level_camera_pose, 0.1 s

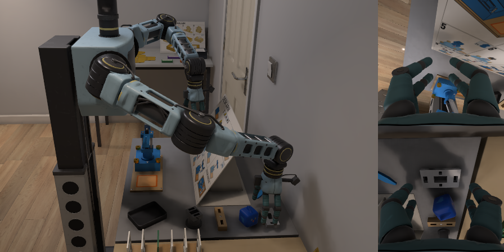R 262 725 905, -7 100 -1, 7 0 -100, 104, tips 19 -60 131, 19 60 131, -19 60 131, -19 -61 131. L 33 597 1348, 0 100 0, 42 0 -91, 31, tips 18 24 131, 19 -24 131, -19 -24 131, -19 24 131. Base. Camera 1572, 1 43 90, 100 -2 0
R566681476493600499507500400104t500500500i500500500m500500500r500500500 L508649587500600500542500409031t500500500i500500500m500500500r500500500 B500500500

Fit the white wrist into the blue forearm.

R566683476493600499507500400097t500506500i500495500m500495500r500504500 Lt500499500r500499500
